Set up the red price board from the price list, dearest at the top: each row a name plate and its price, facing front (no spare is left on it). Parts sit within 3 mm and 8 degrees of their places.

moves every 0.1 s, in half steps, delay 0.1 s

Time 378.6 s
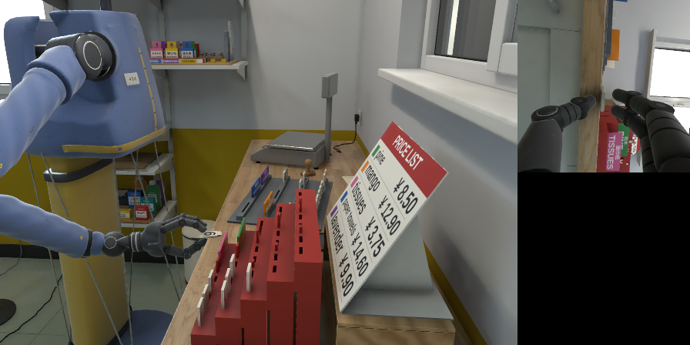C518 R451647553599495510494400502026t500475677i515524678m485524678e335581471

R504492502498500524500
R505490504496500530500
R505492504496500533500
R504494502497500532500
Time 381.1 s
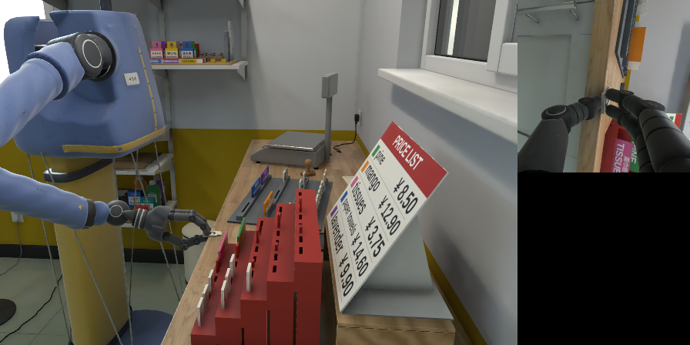C518 R453646553595531509530405505003t500488676i515512678m485514678e334563463

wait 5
R499494503
R498492504
R497490502
R498486501
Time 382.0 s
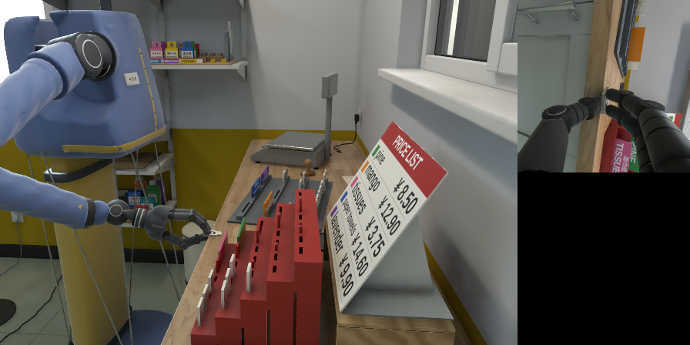C518 R453646553595531509530405505002t500488676i515512678m485514678e334562462

R499484503
R499482503
R498482501
R498482501
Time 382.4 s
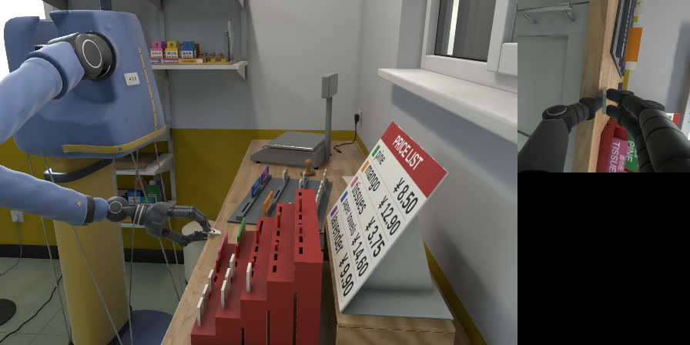C518 R453643553595531508531405505001t500489676i515512678m485514678e333561462

R499484503
R499486503
hold
R498496504
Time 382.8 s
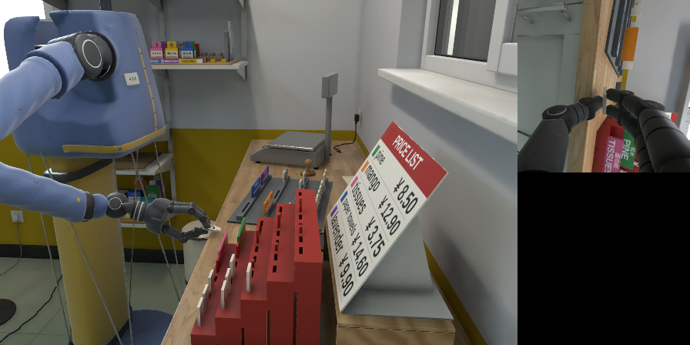C518 R453640553595531508531405505001t500489676i515512678m485514678e333559461

hold
hold
R499494503t500511495i500487494m500489495
R499488503t500519490i500481491m500483492
